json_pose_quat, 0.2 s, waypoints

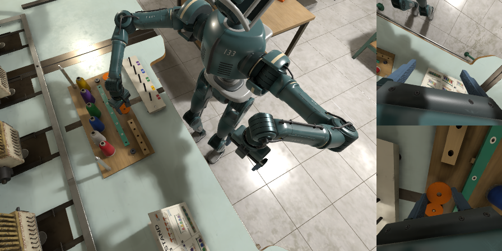R 494 -283 52, 0 0 -100, 97 26 0, 59. L 363 359 385, 0 0 -100, 0 100 0, 110. Base. Camera 673 399 1068, -33 -32 -89, -74 68 3
{"right": {"position": [0.494, -0.283, 0.052], "rotation": [0.001, -0.609, -0.793, 0.001], "gripper": 0.059}, "left": {"position": [0.363, 0.359, 0.385], "rotation": [0.000, 0.000, -1.000, 0.001], "gripper": 0.110}, "base": [0.000, 0.000, 0.000]}

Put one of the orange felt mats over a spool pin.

{"right": {"position": [0.476, -0.279, 0.067], "gripper": 0.057}, "left": {"position": [0.362, 0.359, 0.385]}}
